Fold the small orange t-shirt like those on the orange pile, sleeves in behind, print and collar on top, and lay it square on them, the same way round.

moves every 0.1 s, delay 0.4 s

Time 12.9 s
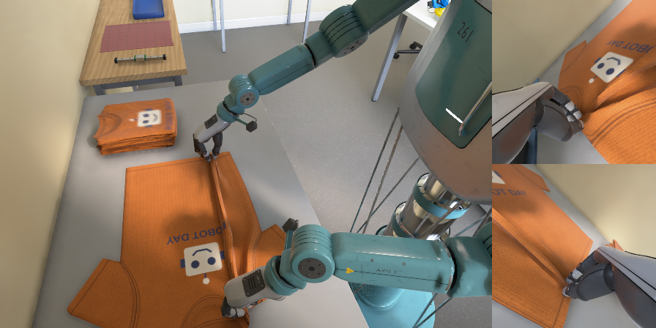C546 R476658414499600500403499476001t515537626i522552626m504552626e561577438 L501658308500600501597500524001t517459622i522444624m505443624e595595300

Ri497481491 Li498514494
Lt501480491
Lm500507497
hold
hold
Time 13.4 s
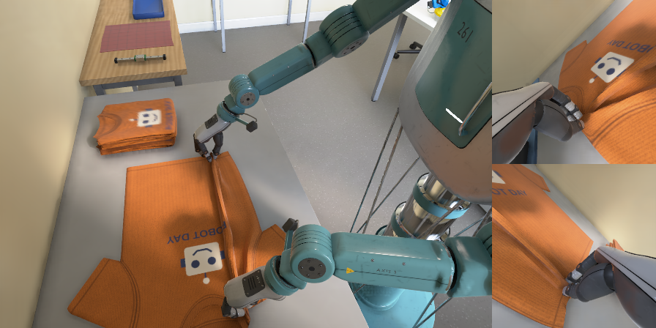C546 R476658414500600500403500476000t515538625i522551626m504551625e561577438 L501658308500600501597500524001t517460622i521444624m505444624e595595300

R501501501 L502502499
R501499501 L502500499e500499494
R500495501 L501496499
R500491500 L500491499
R500489501 L500489500
R500489501 L500489500
R500489500 L500489500
R500490500 L500489499499501500500
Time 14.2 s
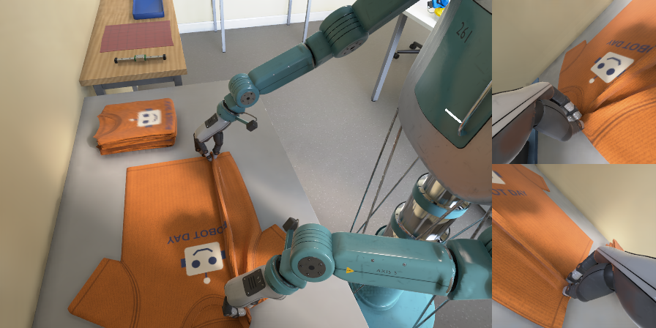C546 R476657414500600500403500476000t515538625i522551626m504551625e562578439 L501658308500600501597500524001t516460622i520444624m505444624e595595298

R500490500 L500489500
R499490500 L500489500
R499492500500501499500 L499491500
R499494500 L499494499
R500497500
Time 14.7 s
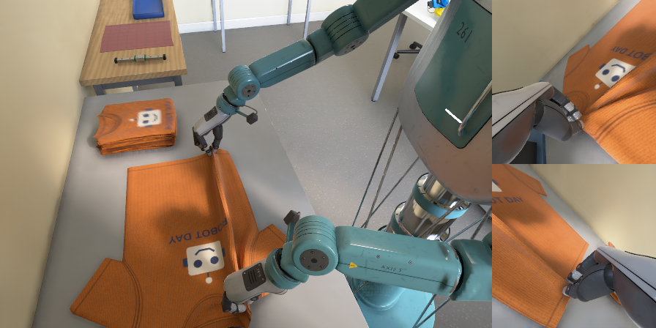C546 R476651415500600500403500476000t515538625i522551626m504551625e563579444 L501652308500600500597500524001t516460622i520444624m505444624e595595297

hold
L501500500
R500500500
hold
hold
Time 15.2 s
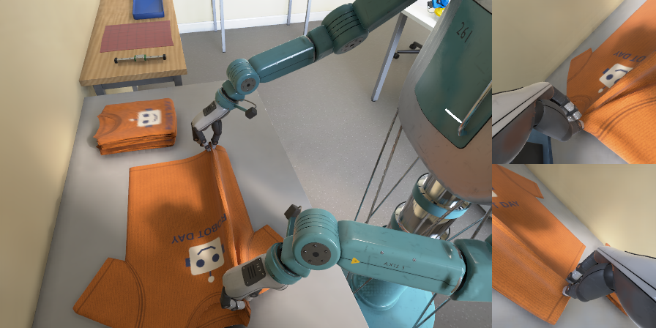C546 R476647415501600500403501477000t515538625i522551626m504551625e564578445 L501648308500600500597500523001t516460622i520444624m505444624e595595296

hold
R501497500500500501500 L499497500
R501495500 L499494500
R501493501500501501500 L499492499500501501500
R502490501 L499490499
R503487501500501501500 L499487500500501501500
R503485500500501501500 L498485500500501501500i500515494
R503483501500501501500 L498483500500502501500
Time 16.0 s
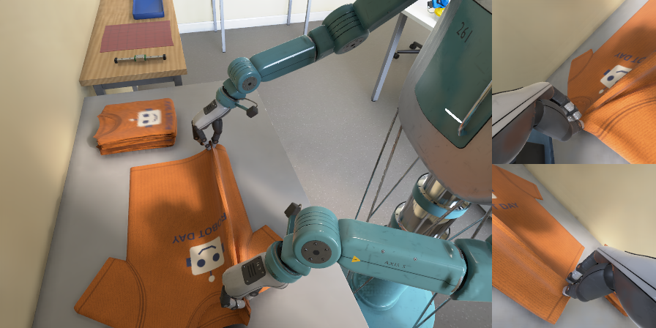C546 R476646414500600500403500477000t515538625i522551626m504551625e564579446 L501646308500600500597500523001t516460622i520444624m505444624e595595296

R504481501500502501500 L498481500500502501500
R505479501500502501500 L498479499500502501500t501479491m500507497
R506477501499502501500 L497477499500502501500
R507477501499502502500 L497476500500502502500
R507477502500503502500 L497476500500503502500
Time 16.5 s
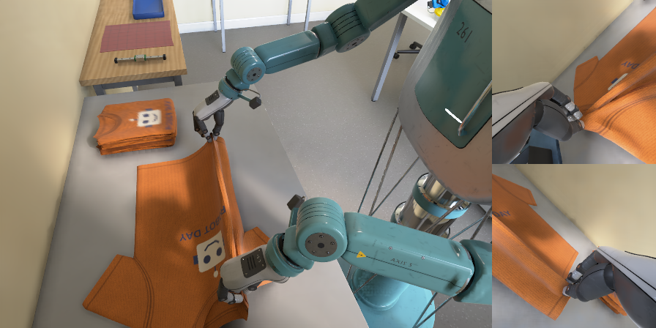C546 R478638415498600500402498479000t515538625i522551626m504551625e567580451 L500638308498600500598502520001t517460623i522444625m505444624e595594294

R507477501500503501500 L497476499499503501500
R507477501500503501500 L497477499499503501500
R508477501500503501500 L497477500500503501500
R508477502500502501500 L497477500500503502500
R508477502500502502500e502497510 L498477500500502502500
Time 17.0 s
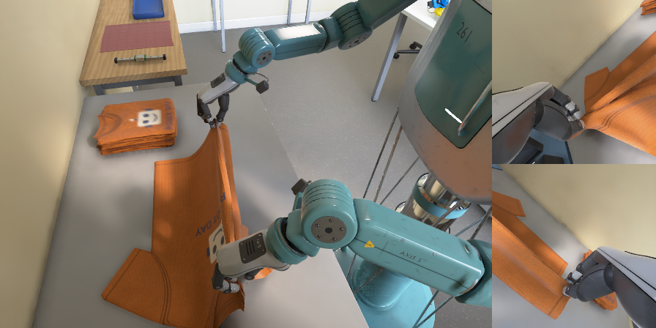C546 R481626416494600499401494484000t515538625i522551626m504551625e570581456 L498626308495600499599505516000t517460623i522444625m504444625e594593291

R509477501499503502500 L498477500500503501500
R509477501499503501500 L497476500500503501500
R509477501500503501500 L497477500500503502500m500508497
R510478501500504501500 L497477501500503502500
R512478502500504502500 L497477501500504502500i498515494
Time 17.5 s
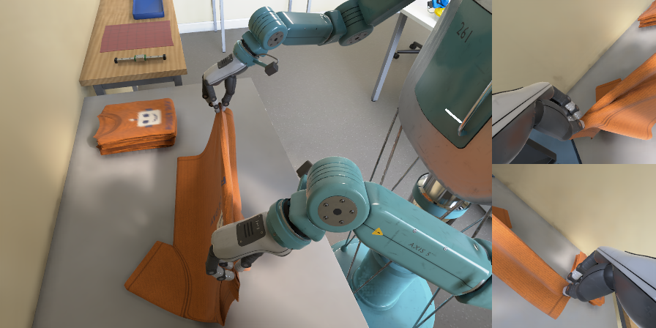C546 R485614416491600500401491488000t515538625i522551626m504551625e572580461 L497614308492600499599508511000t517459623i522444625m504444625e591591289

R512477503500504502500 L498478501500504501500t501478491m501508496
R512477502500504501500 L498478501500504501500
R513478502500504501500 L498477501500504502500i497516493
R514478502500504502500 L498477501500504502500t501478490
R515478502500504502500 L499478502500504502500
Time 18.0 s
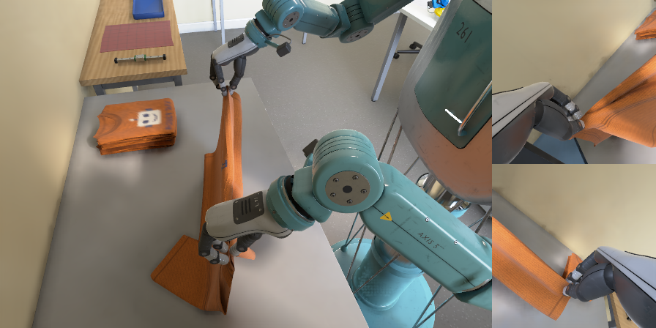C546 R490602417488599499401488495000t515538625i522551626m504551625e573580463 L495602308489599500599511505000t517460623i522444625m504445625e586589287

R515477502500504501500 L499477503500504502500t502478490m500508496
R516478503501504501500 L499478503500504502500
R516478503501505501500 L498477503500505502500
R517478502500505501500 L499478503500505501500
R517478502500505502500 L499478504500505501500
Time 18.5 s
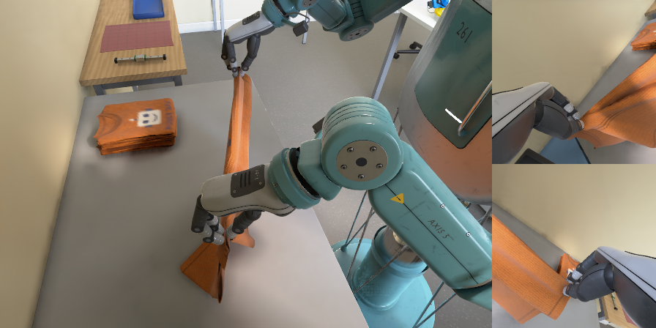C546 R497591418485599500401485502000t515538625i522551626m504551625e574579465 L494591309486599500599514498000t516459623i518444625m505445625e582585285

R517479502501505502500e494495501 L499479504500505502500
R516481502501504501500 L499481503501504502500
R514483502500504501500 L499483503501504501500
R512485501500504501500 L499485503500504501500
R510487500e491489505 L500487503500503501500
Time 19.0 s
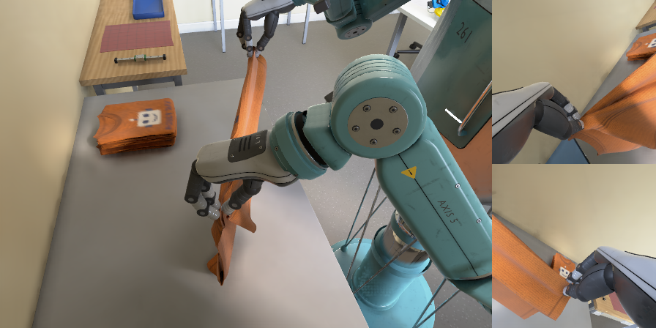C546 R506579419482598502402482510000t515538625i522551626m504551626e573578465 L494579311483599502598517490000t516459623i518444625m504445625e576581284

R509489500500502500500e490480514 L500490503500502501500
R507491501500502500500e490475519 L500492502500502501500
R506494501500502500500e491475519 L500494502
Re495484512
hold
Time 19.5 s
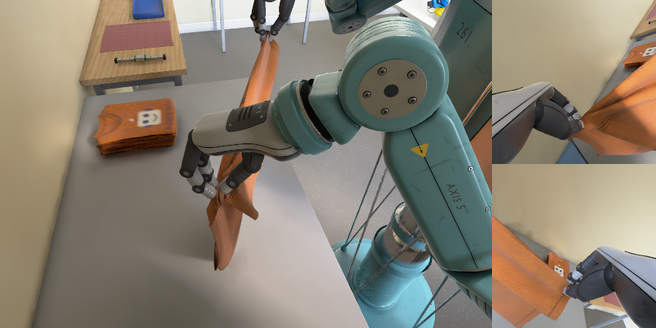C546 R513570420480598503404479517000t515538625i522550626m504551626e569575466 L493570312481598503597519483000t516459623i518444625m504445625e572578283

R500500500 L500499500
hold
hold
hold
hold
hold
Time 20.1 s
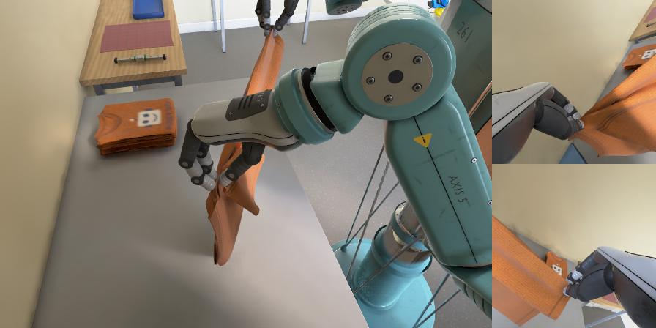C546 R515568420479598504404479519000t515538625i522550626m504551626e566565473 L493568313480598504596520481000t516459623i518444625m504445625e571576283

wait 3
R498502501 L498502500501501501500
R495504502 L496504501
R492507503501500501500 L493507501
R490509503 L491509502500500501500
R488510503500500501500 L489510503500500502500
R487510502500500502500 L487510503500500502500
R487509503 L486509502500500502500
R487509503500500502500 L486509502501500502500
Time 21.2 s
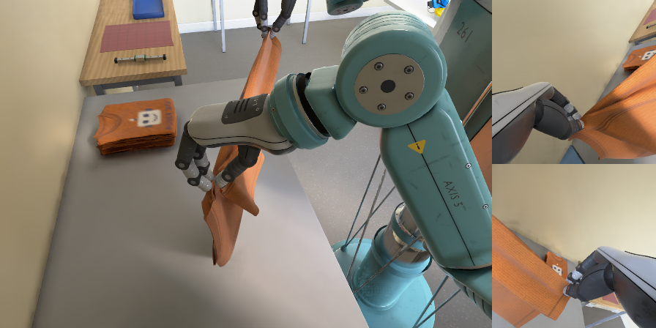C546 R513569421479598504404479519000t515538625i522550626m504551626e567566473 L491569313479598505596521481000t516459623i518444625m504445625e571577284

R486509503500500503500 L487509503501500502500
R486508503 L487508503500500503500
R486507503501500502500 L486507503500500503500
R486508503501500503500 L485507503501500503500
R485508503500500503500 L485507503501500503500
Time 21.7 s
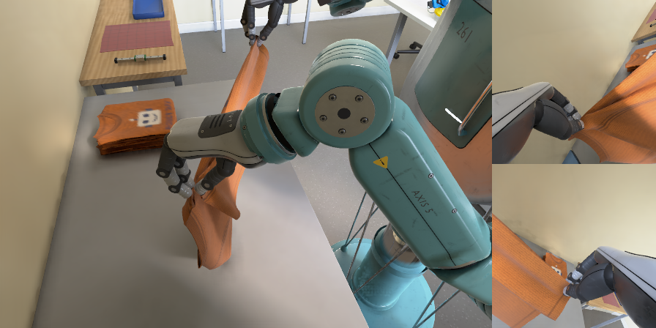C546 R506574422477597505405476519000t515538625i522550626m504551626e569567475 L485574315477597505595524481000t516459623i518444625m504445625e571578286

R485507503500500503500 L485506503500500503500
R488504503500500503500 L487505502500500503500
R491503502 L490504502
R495502502
R498500501501500501500
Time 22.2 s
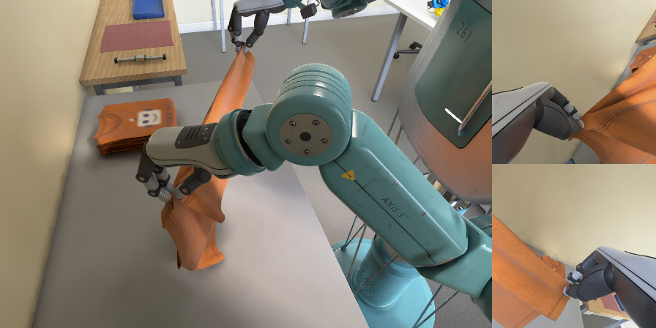C546 R499579424473596506406472519000t515538625i522550626m504551626e570568475 L477578317472596506594528481000t516459623i518444625m504445625e570578289

hold
hold
hold
hold
hold
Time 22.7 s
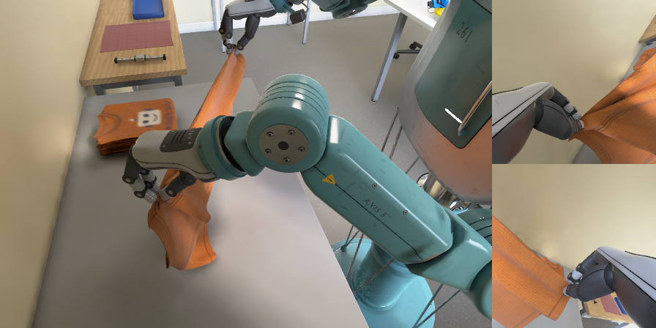C546 R494580425470595506407469519000t515538625i522550626m504551626e570568475 L473580318470595506593531481000t516459623i518444625m504445625e569578290

hold
hold
hold
hold
R500500500
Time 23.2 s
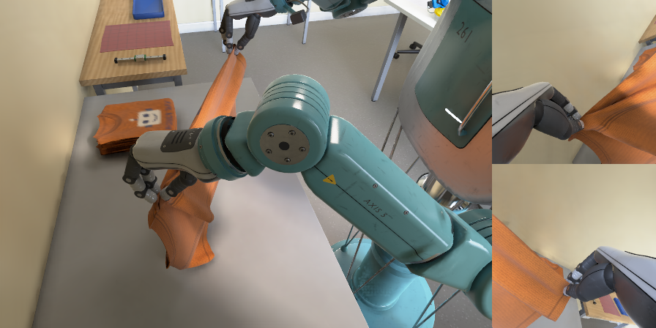C546 R494580425470595507407469518000t515538625i522550626m504551626e570568475 L473580317470595506593531481000t516459623i518444625m504445625e569578290

hold
hold
R499502500 L498502500500499501500
R497505500499500501500 L496505500
R494510500499500502500e502501502 L493510501501499502500
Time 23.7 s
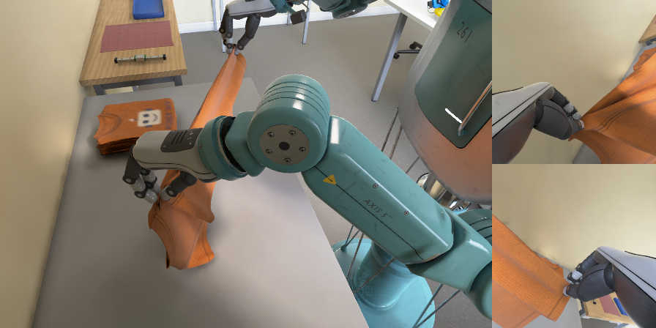C546 R494580425470595507407469518000t515538625i522550626m504551626e570568475 L473580317470595506593531481000t516459623i518444625m504445625e569578290

R490514502500500503500 L490514502501500503500
R488517503501500503500 L489517502501500503500
R488518502501500503500 L488517502501500503500
R488518502500500503500 L488518502501500504500
R488517503500500504500 L488518503500500504500
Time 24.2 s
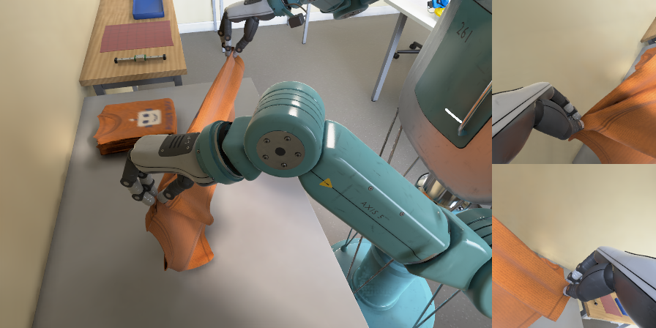C546 R493582425468595506407468519000t515538625i522550626m504551626e571569475 L471582318468595506593532482000t516459623i518444625m504445625e569579291

R487517503501500504500 L487517503500500504500
R487517502501500503500 L487516502501500503500
R487517502500500503500 L487516502501500503500
R487517503500500504500 L487517503500500503500
R487517503501500504500 L487516503500500504500
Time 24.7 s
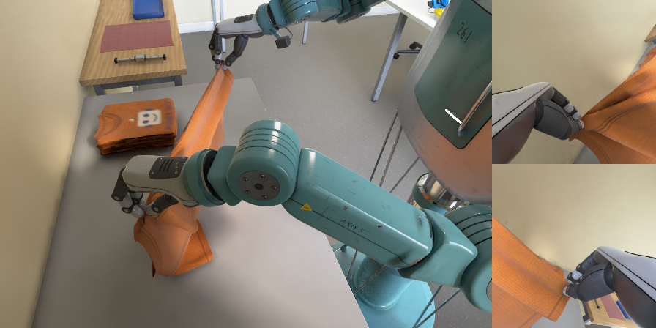C546 R486591426463593507409462518000t515538625i522550626m504551626e573572474 L464592319463592508591538482000t516459623i518444625m504445625e570580294

R487516503501500503500 L486516503501500504500
R487516503501500503500 L486516502501500504500
R486516503501500503500 L486516502501499503500
R486516502500500504500e497502493 L486516503500499503500
R486515503500500504500 L486515504500500503500
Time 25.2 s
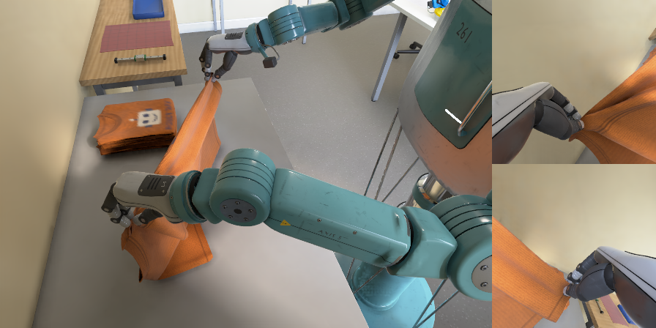C546 R480599427458590508411457518000t515538625i522550626m504551626e573575471 L458599320458591509589542482000t516459623i518444625m504445625e568580297

R486516503501500503500 L486516503501500503500
R486516503501500503500 L486515503501500503500
R487514503500500503500 L487514505501501503500
R489511503500500503500 L489512504501501503500
R492509502 L492509504
